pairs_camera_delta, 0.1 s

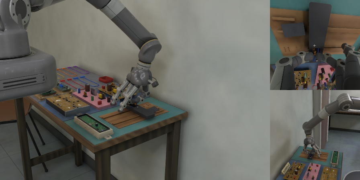R -7 59 1315, -24 89 38, -75 7 -65, 3, tips 0 -16 158, 30 95 177, 0 10 161, -30 94 176. Base. Camera 521, 1 -95 -33

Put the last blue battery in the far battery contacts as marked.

position x=+0 y=+3 z=+1 rotation rx=+0.4 ry=+0.3 rz=+0.7 grip=-3 thumb thumb_x=+0 thumb_y=+5 thumb_z=-3 index index_x=+0 index_y=+0 index_z=+0 middle middle_x=+0 middle_y=-8 middle_z=-5 ring ring_x=+0 ring_y=+0 ring_z=+0 | base forward=+0 left=+0 turn_left=+0.0
